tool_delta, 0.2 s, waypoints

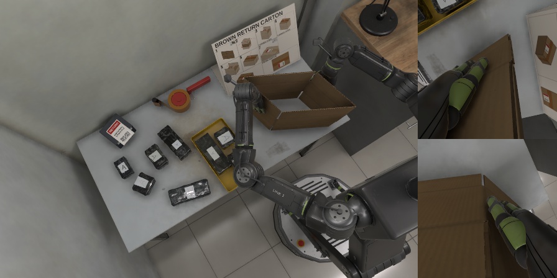R 340 1236 554, -58 42 -70, 35 90 25, 27, tips 55 104 74, 27 142 99, 1 150 105, -18 144 99, -40 123 85. L 156 1235 581, 65 42 64, 21 -90 38, 30, tips 55 -104 75, 27 -144 96, 5 -153 102, -18 -146 97, -38 -124 84. Base. Camera 1482, -6 96 28, 100 6 0

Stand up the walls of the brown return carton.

R497497504502498499496t500500500i501497503m503495506r500501499l500500500 L502503502498503498499t501500500i500501501m500500500r500499499l498499496 B500500500
